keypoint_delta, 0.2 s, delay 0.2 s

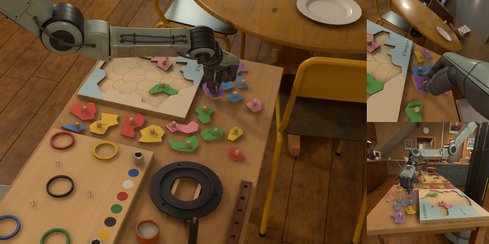R 137 961 1187, 0 100 1, 62 -1 78, 0, tips 19 44 149, 22 69 150, 8 52 82, -14 49 73. Base. Camera 1019, 3 68 73, 100 -4 0

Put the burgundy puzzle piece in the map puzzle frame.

R471476506498500506507500496t501510497i501490497m500500495r500501496
